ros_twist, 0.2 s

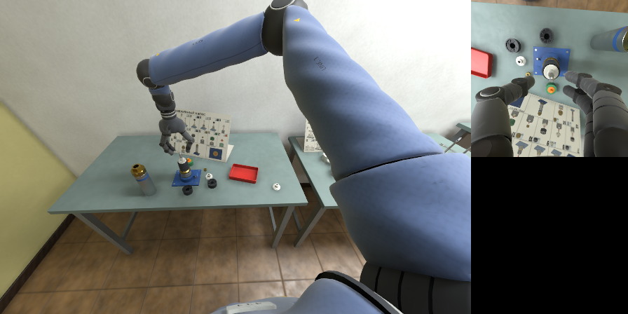R 807 72 216, -1 -1 -100, 24 97 -1, 55, tips 0 -39 177, 15 38 178, -15 38 178. Base. Head -16 41. Camera 139 -26 707, 72 -21 -66, -28 -96 0

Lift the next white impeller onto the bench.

twist: {linear: {x: -0.004, y: -0.002, z: -0.054}, angular: {x: 0.00, y: 0.00, z: 0.00}}
gripper: {position: 0.047}
thumb: {thumb_x: 0.000, thumb_y: 0.021, thumb_z: 0.000}
index: {index_x: 0.000, index_y: -0.019, index_z: 0.000}
middle: {middle_x: 0.000, middle_y: -0.021, middle_z: 0.000}
cmd_vel: {linear: {x: 0.000, y: 0.000}, angular: {z: 0.00}}
head: {pan: 0.00, tilt: 0.00}
